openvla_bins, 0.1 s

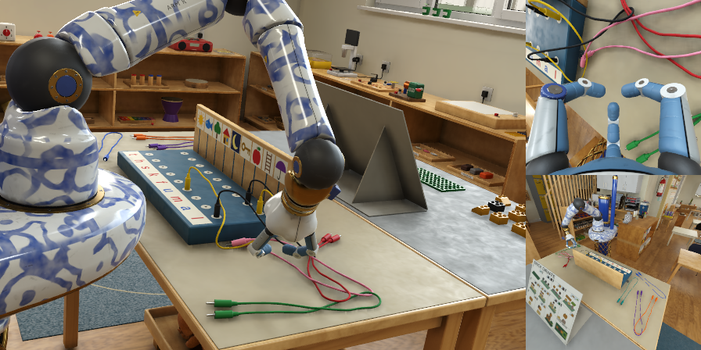R 21 126 1065, -23 56 79, 12 83 -55, 26, tips 0 -21 132, 18 11 132, -18 10 133. Base. Camera 1244, 12 -95 -30

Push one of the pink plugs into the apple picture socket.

128 128 131 128 125 127 46 128 128 128 128 128 128 128 128 128 128 128 128
